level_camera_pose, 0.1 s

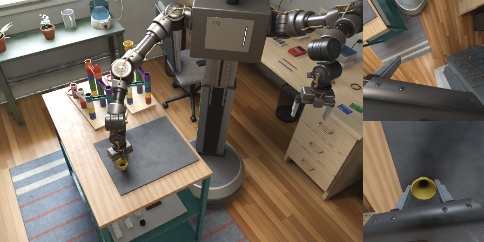R -251 1319 1007, 0 100 0, 79 0 61, 56. L 527 892 933, 0 100 -1, 99 0 -11, 110. Base. Camera 1368, 2 71 70, 100 -3 0
R437830502500600500579500561056 L632723483500600499599500489110 B500500500

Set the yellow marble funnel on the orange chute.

R437827502500600500579500561046
